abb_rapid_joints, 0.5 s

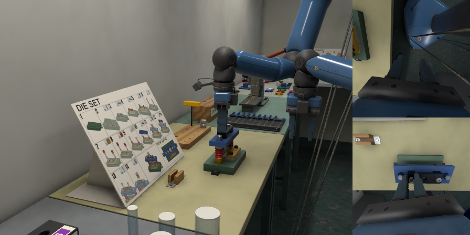R joints -38 13 90 0 -103 -137, 424 49 138, 0 0 -100, -10 -100 0, 18. L joints -51 -31 130 0 -99 125, 183 88 132, 0 0 -100, -96 29 0, 44. Torso joints 807. Base. Camera 440 1158 450, 12 -96 -25, -99 -12 0
T_ROB_R: MoveAbsJ [-37.7,12.8,90.3,-0.1,-103.2,-136.9], vmax, fine, tool0;
T_ROB_R: g_MoveTo 17.9;
T_ROB_L: MoveAbsJ [-51.4,-31.1,130.3,-0.1,-99.0,124.7], vmax, fine, tool0;
T_ROB_L: g_MoveTo 43.8;
Set_torso [806.8];
Set_base [0.0,0.0,0.0];

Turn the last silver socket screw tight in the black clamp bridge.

T_ROB_R: MoveAbsJ [-37.6,12.8,90.3,-0.1,-103.2,-99.0], vmax, fine, tool0;
T_ROB_R: g_MoveTo 0.0;
T_ROB_L: MoveAbsJ [-51.4,-31.1,130.3,-0.1,-99.0,124.6], vmax, fine, tool0;
Set_base [-0.1,0.0,0.0];
